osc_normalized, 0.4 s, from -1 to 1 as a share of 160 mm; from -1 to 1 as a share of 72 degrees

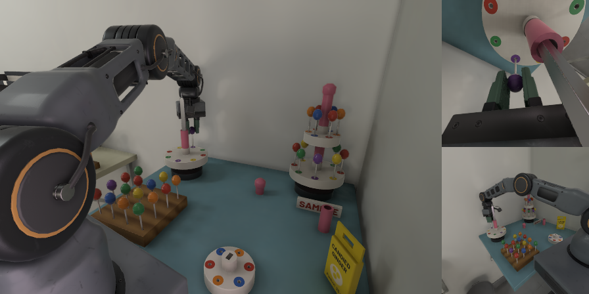R 629 266 147, 2 1 -100, -78 62 -1, 22. Base. Camera 20 -264 385, 78 52 -36, 55 -84 -1

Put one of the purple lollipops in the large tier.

[-0.006, -0.011, -0.045, 0.021, -0.013, 0.000, 0.64, 0.000, 0.000, 0.000]
